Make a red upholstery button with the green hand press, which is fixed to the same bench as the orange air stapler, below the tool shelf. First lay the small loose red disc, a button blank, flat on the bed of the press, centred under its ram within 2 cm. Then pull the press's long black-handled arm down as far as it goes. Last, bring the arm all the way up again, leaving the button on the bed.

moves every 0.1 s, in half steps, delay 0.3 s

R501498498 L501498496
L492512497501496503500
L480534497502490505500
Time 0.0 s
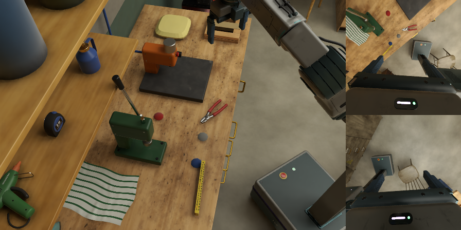C555 R766697566500600500587500550110e820666498 L539675446500600500587500550110e584639369

L465566498505484508500
L453594500507478511465
R498496495 L446614502510474512500
L445622506510474512500
L446622508512476513500
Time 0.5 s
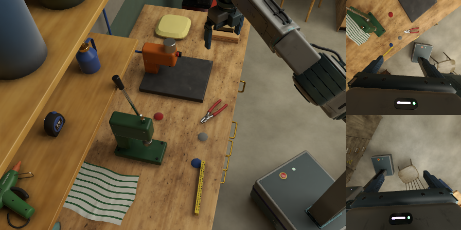C555 R766698567500600500587500550110e820666498 L535683446496600502583502555100e581642367

L450620510510478512500
L453620513510480512500
L453620513510480512500
L452620517510480512500
L449620518509478512500
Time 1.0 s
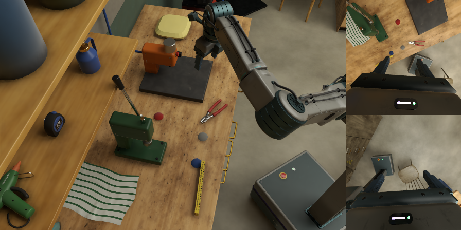C555 R765697566500600500587500550110e820666498 L524707448488599508572504569075e563664359

L448620520509476512500
L448618520507474511500
L450618522507472511500e465676532
L448616522506470513500e476680544
L450618527507468511500
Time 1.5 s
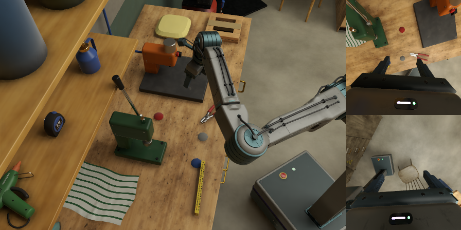C555 R765697566500600500587500550110e820666498 L512735452478597512559504580075e546700359

L449616529507466511500
L451618531507466511500
L452618532507464511500
L452616532507464511500
L452614532505466510500
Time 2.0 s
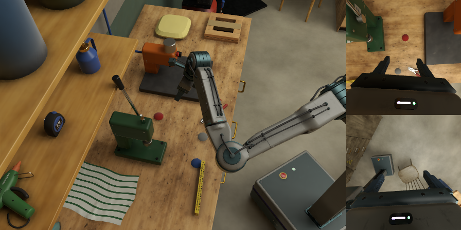C555 R765697566500600500587500550110e820666498 L499764459467594511536502593075e541740370

L452614534504468512500
L456614535502472513500
L461602531500476513500
L472582524498482510500
L482552515499490508500
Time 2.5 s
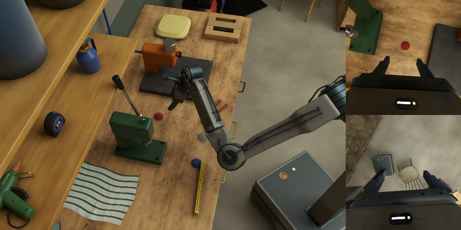C555 R765697566500600500587500550110e820666498 L488791467457590505511499599075e548771386

L492526504
hold
hold
hold
hold
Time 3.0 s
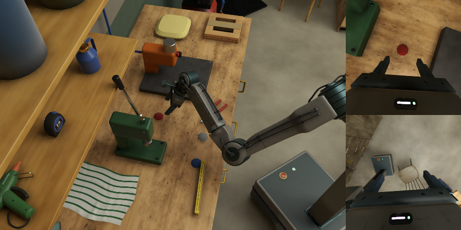C555 R765697567500600500587500550110e820666498 L484805472452588500500500600075e555785398

hold
hold
L499494496
hold
hold
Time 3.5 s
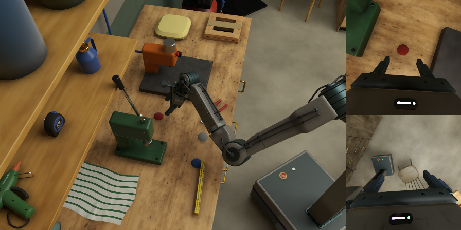C555 R765697566500600500587500550110e820666498 L484805472452587500501500600075e555785398

hold
hold
L486512497499498508500
L472526496500498519500
L455546496500500530500
L444558495500500534500
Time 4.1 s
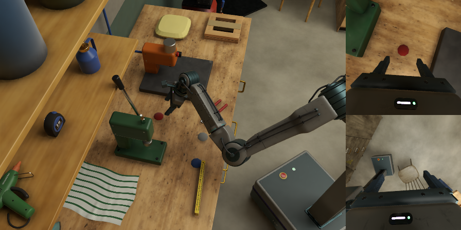C555 R765697566500600500587500550110e820666498 L483805471452587500501500600075e555785398

L451562495499500532500
L463558495499500525500
L479544499500500519500
L490530498
L496514499
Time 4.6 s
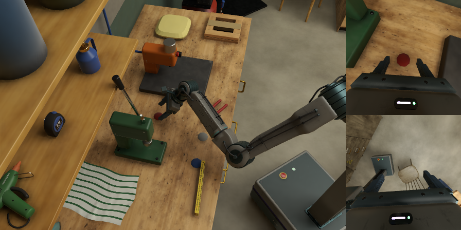C555 R765697566500600500587500550110e820666498 L475814471437578500500500600075e560790398

L499504497501500503500
hold
L501498498500500500460
L501498498500500500460
L501498498500500500460
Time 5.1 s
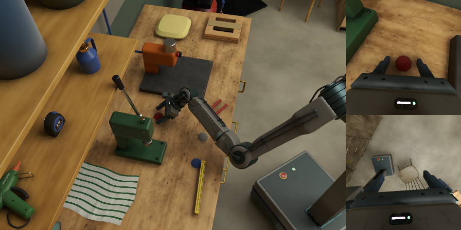C555 R765697566500600500587500550110e820666498 L471822471429571500500500600075e563794399

hold
L501498498500500500460
L501498498500500500461
hold
hold
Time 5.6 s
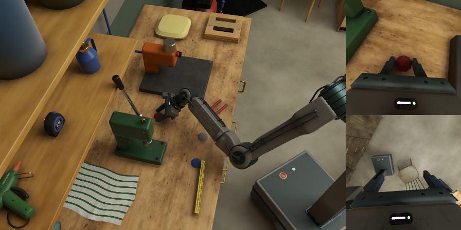C555 R765697566500600500587500550110e820666498 L471822471429571500500500600039e564794399

hold
hold
hold
hold
L505476493
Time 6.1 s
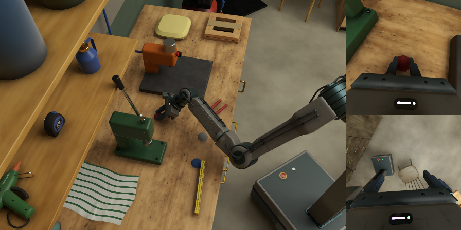C555 R765697566500600500587500550110e820666498 L471822471429571500500500600030e564794399

L507454486
L513428469500496500500
L519416452500490500500
L528420429500482500500
L533432414500474500500
L540452402500466500500
L541466398500462500500
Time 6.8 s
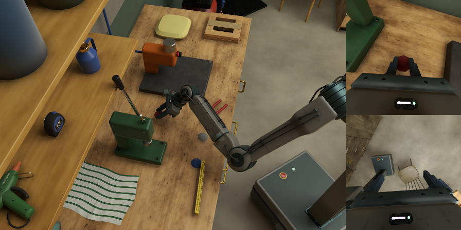C555 R765697566500600500587500550110e820666498 L473812466429571498497500600030e560789393

L544476397500462500500
L542482400501462498500
L537484414499468497500
L529488432499474497500
L517492459498484499500
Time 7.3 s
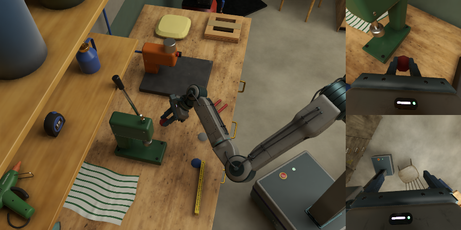C555 R765697566500600500587500550110e820666498 L480802448431570484477499597030e554774374

L507496479500492500500
hold
hold
L503498499
hold
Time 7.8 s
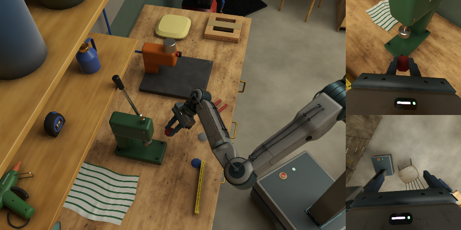C555 R765697566500600500587500550110e820666498 L486799433436571470458500591030e551761364

hold
hold
L503498499
hold
L503498497
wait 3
L484508490
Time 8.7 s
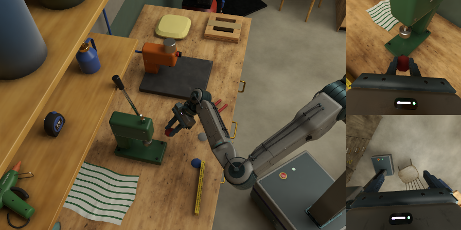C555 R765697566500600500587500550110e820666498 L486800433436571470458500591030e551760364

L464520481499500502500
L439536468499500504500
L425546460498502506500
L421546459498502506500
L427542461498502506500
L441530468
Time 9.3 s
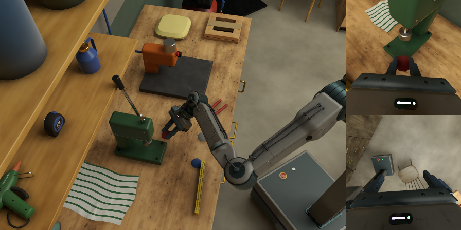C555 R765697566500600500587500550110e820666498 L482802431436570470458500591030e551760364

L458522476499500504500
L475510487
L489504494499500502535
L497500497
hold
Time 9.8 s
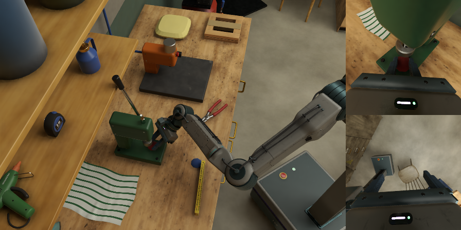C555 R765697566500600500587500550110e820666498 L465812423433568469458500591030e553765365

hold
hold
hold
hold
hold
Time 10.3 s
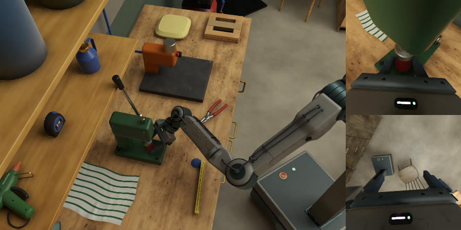C555 R765697566500600500587500550110e820666498 L464813422433567469458500591064e553766366

L523490508501500498500
L546480519
L575464533501500496500
L591450541501500498500
L591428541496502505500
L578406537491504514500
L551388525485506524500
